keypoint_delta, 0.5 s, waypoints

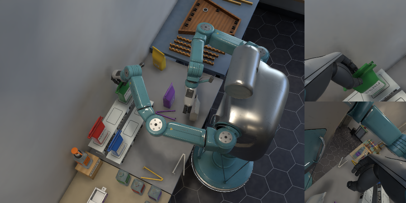R 107 1358 651, 0 100 0, -36 0 -93, 28, tips 15 25 124, 21 68 125, 4 68 125. L -250 1346 803, 0 100 0, 90 0 -44, 17, tips 15 -30 125, 20 -62 126, 4 -63 125. Base. Camera 1641, -6 89 45, 100 6 0

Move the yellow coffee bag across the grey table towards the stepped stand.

R500500500502500504498500496t500500500i500501500m500500500 L504459498510500494491500504t500505500i501493500m500495500 B500500500
